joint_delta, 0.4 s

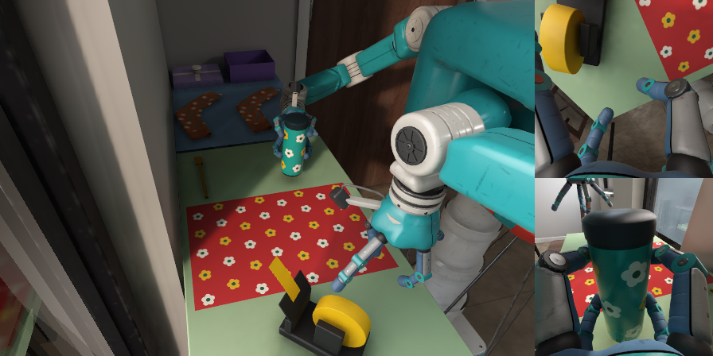R joints 4 55 -19 116 132 -39 54, 390 -195 104, 31 95 -8, 66 -27 -70, 72, tips 0 -45 123, 38 0 122, 0 41 123, -42 0 123. L joints 89 59 -80 123 -84 81 4, 371 176 124, 0 -1 -100, 21 -98 1, 41, tips 0 27 123, 96 0 108, 0 -27 123, -96 0 108. Torso joints 433. Camera 628 428 528, -21 -76 -62, -96 27 1

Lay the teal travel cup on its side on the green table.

R782620260558226569873485t500516497i475502493m500473492r528502493 L501500500500501500500501t500500500i500500500m500499499r500500500
